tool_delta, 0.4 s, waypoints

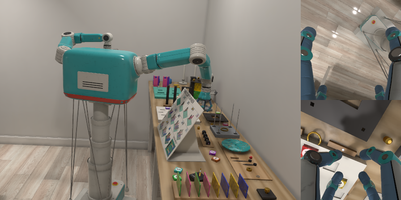R 387 577 1772, 0 100 1, -31 1 -95, 41, tips 0 -27 123, 27 0 123, 0 27 123, -28 0 123. L -303 387 2099, 0 100 1, 96 0 -28, 126, tips 0 73 123, 73 0 123, 0 -73 123, -73 0 123. Base. Camera 665, 2 29 96, 100 -6 0

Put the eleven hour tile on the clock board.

R537491499500500581501t500500500i500500500m500500500r499500500 L500500500500500500500 B500500500
